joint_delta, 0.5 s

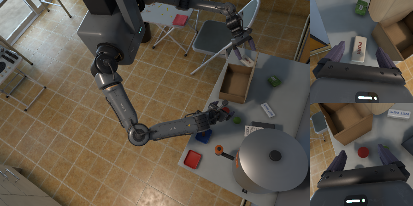R joints 49 46 -65 85 -44 2 -132, 577 -162 78, 32 63 -71, 89 -45 0, 94. L joints 34 36 -30 74 -52 -17 -139, 650 233 78, 52 -48 -71, -67 -74 0, 94. Torso joints 476. Base. Camera 576 -670 1217, -31 36 -88, 94 28 -22

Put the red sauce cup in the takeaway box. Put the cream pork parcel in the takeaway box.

R488454478427532511460492 L501499500499500500499500 B500500500
